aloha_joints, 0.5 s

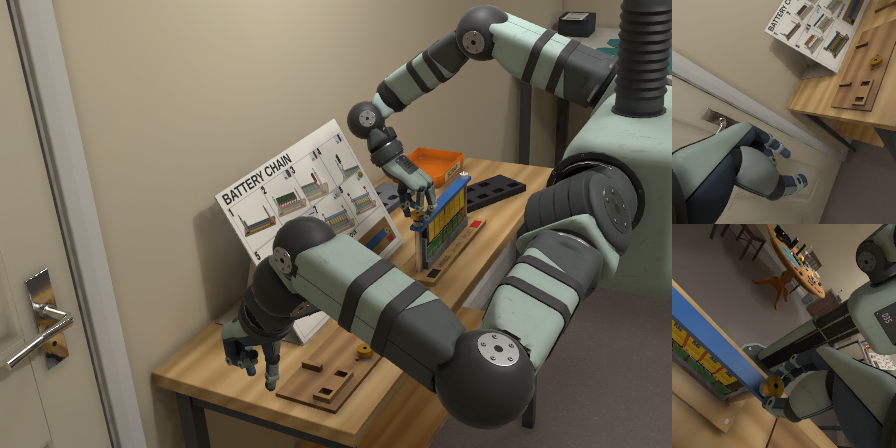R joints 118 -1 -8 70 -47 -80 -137, 475 -190 941, 2 1 -100, -100 6 -2, 22, tips 13 22 105, 20 58 106, 6 56 105, -8 34 55. L joints 150 98 50 112 74 -3 -93, 413 420 993, -1 0 -100, -94 35 1, 16, tips 13 -19 105, 13 -60 105, 5 -36 62, -9 -34 55. Torso joints 745. Base. Camera -142 1116 1623, 47 -77 -43, -87 -49 -7
[2.616, 1.715, 0.874, 1.962, 1.294, -0.046, -1.615, 0.20, 0.013, -0.019, 0.105, 0.013, -0.060, 0.105, 0.005, -0.036, 0.062, -0.009, -0.034, 0.055, 2.053, -0.022, -0.131, 1.230, -0.819, -1.403, -2.399, 0.28, 0.013, 0.022, 0.105, 0.020, 0.058, 0.106, 0.006, 0.056, 0.105, -0.008, 0.034, 0.055, 0.745, 0.000, 0.000, 0.000]

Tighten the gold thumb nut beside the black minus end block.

[2.617, 1.713, 0.874, 1.965, 1.293, -0.045, -1.611, 0.21, 0.013, -0.019, 0.105, 0.013, -0.059, 0.105, 0.005, -0.036, 0.063, -0.009, -0.034, 0.054, 2.059, 0.044, -0.080, 1.250, -0.770, -1.382, -2.309, 0.06, 0.014, 0.035, 0.101, 0.019, 0.049, 0.104, 0.005, 0.051, 0.103, -0.008, 0.034, 0.053, 0.745, 0.000, 0.000, 0.000]
